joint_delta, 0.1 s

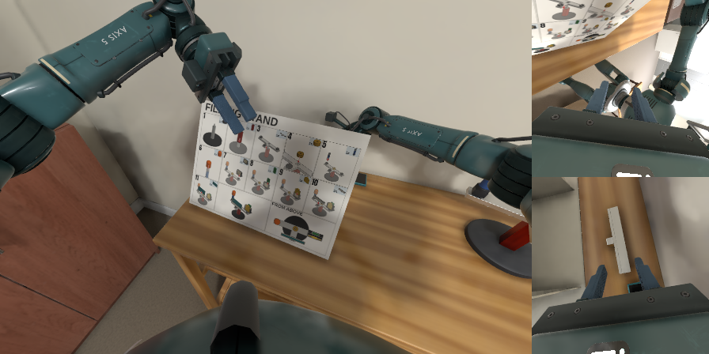R joints 79 42 -90 62 -67 56 -54, 626 -230 59, 26 51 -82, 90 -44 1, 50. L joints 94 15 -71 62 -46 106 13, 444 1 317, -58 -47 -67, -51 -43 74, 42. Torso joints 357. Base. Head -6 43. Camera 112 -8 490, 73 -7 -68, -10 -100 0

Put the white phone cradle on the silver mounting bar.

R493489502487501494493500 L500500500499500500500500 B500500500 E501500
